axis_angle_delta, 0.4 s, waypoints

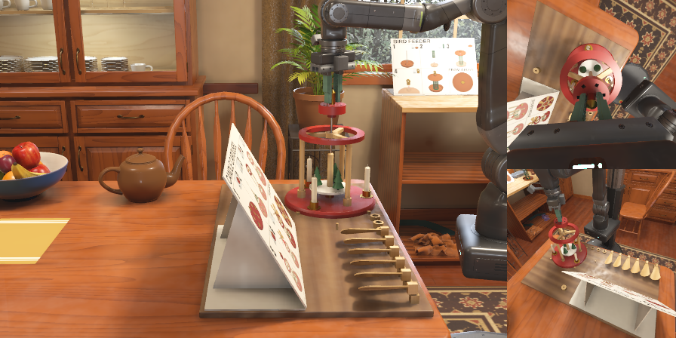R 526 35 1069, -1 -1 -100, -75 -67 1, 18. Base. Camera 375 1691 1382, 21 -93 -29, -98 -21 -1

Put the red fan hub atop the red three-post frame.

position: 0.0 0.0 -1.3; gripper: 3.3
base: 0.0 0.0 0.0
